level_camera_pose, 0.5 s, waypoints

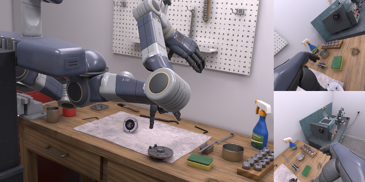R 174 205 1198, 15 77 62, 93 11 -36, 96, tips 15 -12 123, 21 106 124, 4 106 125, -13 107 122, -28 104 102. L 137 493 1378, 30 95 5, -94 30 -17, 96, tips 15 12 123, 24 -105 124, 6 -106 125, -10 -40 66, -22 -39 60. Base. Camera 677, 1 26 97, 100 -4 0
R543551550515577562593511464096t500500500i500500500m500500500r500500500l500500500 L534623594530595505406530483096t500500500i500500500m500500500r500500500l500500500 B500500500

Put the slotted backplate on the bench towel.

R543551549515577562593511464096 B550486533
